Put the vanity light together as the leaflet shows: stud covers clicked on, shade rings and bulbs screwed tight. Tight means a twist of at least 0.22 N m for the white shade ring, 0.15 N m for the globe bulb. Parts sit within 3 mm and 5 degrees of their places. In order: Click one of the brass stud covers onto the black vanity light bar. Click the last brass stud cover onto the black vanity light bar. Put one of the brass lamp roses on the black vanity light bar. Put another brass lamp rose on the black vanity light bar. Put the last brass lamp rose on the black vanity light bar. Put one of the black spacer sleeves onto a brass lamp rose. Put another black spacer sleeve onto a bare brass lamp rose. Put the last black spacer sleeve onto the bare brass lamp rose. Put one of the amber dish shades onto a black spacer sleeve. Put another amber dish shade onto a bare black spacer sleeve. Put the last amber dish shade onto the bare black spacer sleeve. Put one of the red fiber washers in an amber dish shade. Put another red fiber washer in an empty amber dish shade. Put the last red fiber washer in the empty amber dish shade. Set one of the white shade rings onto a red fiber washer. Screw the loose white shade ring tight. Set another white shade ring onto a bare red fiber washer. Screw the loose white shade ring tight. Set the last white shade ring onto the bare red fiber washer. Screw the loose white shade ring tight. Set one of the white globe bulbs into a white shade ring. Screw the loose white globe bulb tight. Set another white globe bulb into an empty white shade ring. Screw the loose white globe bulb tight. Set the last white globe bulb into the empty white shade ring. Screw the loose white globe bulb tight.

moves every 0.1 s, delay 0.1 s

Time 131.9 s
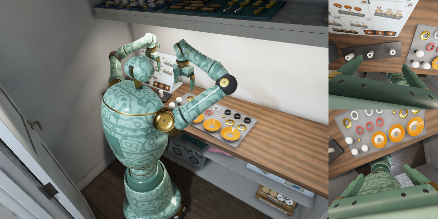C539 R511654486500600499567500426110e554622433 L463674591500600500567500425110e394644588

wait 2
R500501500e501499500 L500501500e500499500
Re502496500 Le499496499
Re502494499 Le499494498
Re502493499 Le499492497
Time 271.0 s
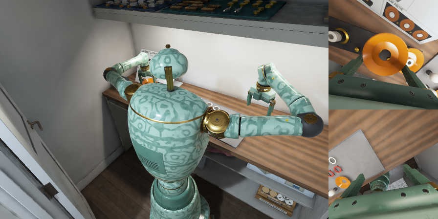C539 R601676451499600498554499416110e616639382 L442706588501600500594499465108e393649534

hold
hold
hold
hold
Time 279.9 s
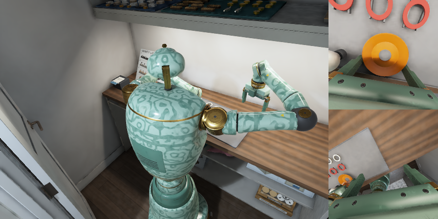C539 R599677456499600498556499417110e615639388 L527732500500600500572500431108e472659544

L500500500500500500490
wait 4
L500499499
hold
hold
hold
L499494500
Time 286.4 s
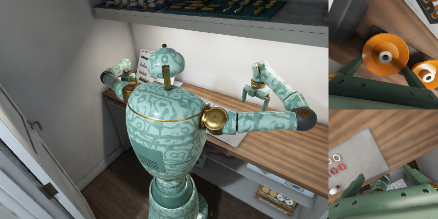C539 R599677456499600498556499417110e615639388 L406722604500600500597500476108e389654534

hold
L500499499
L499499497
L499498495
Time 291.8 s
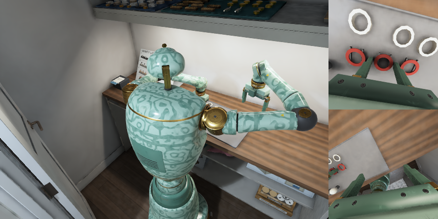C539 R599677456499600498556499417110e615639388 L541733529500600500571500429051e472661543

L500500500
L500500500500500500495
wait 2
L499494500
L499486500
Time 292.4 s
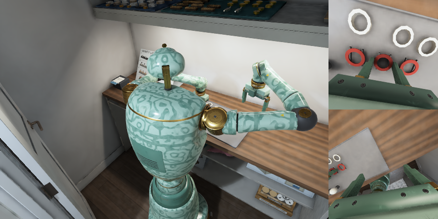C539 R599677456499600498556499417110e615639388 L541733529500600500571500429051e472661543

L496476502500498500500
L491468505500497501500
L482467511500497501500
L474471516500496500500
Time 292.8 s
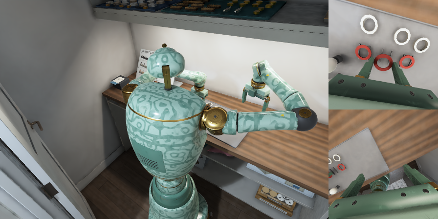C539 R599677456499600498556499417110e615639388 L539722530500600500573500431051e469655545

L468477520500496500500
L464482523500495501500
L460487525499495501500
L458491527499495501500
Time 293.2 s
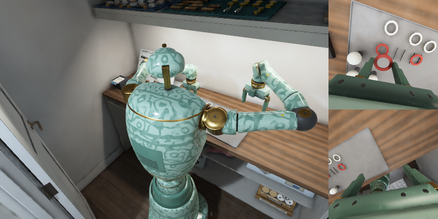C539 R599677456499600498556499417110e615639388 L525713540501600500577500436051e455647549

L456494528500495501500e455501504
L455496529500494500500
L455499529500494500500
L454500530500494501500
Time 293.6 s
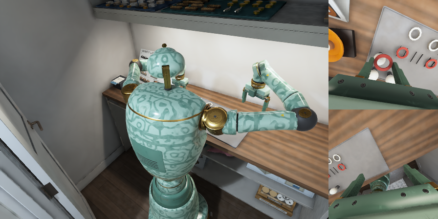C539 R599677456499600498556499417110e615639388 L506710552501600500582499443051e436647551

L454500530500495501500
L455500530500495500500
L455500530500494500500
L455500529500494500500
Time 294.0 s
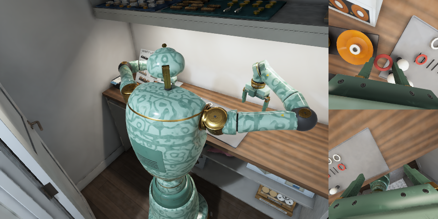C539 R599677456499600498556499417110e615639388 L487710565501600500586500449051e418648548

L459503526500496500500
L466506523500497500500
L479509515
L490511506500499501500
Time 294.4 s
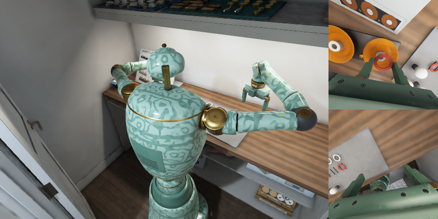C539 R599677456499600498556499417110e615639388 L470712576501600500589499455051e406650544

L497508502
L499504500
hold
hold
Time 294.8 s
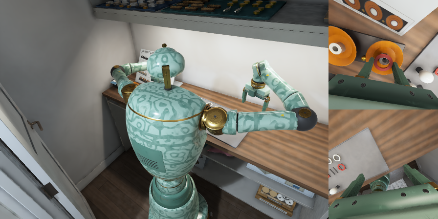C539 R599677456499600498556499417110e615638388 L469715577500600500589500455051e405651544

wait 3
L502503500
L504506500
L503509500
L501510500
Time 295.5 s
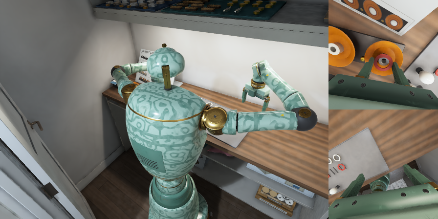C539 R599677456499600498556499417110e615638388 L470717577500600500589500455051e406652544

L500511500
L500510499
L500507500
hold
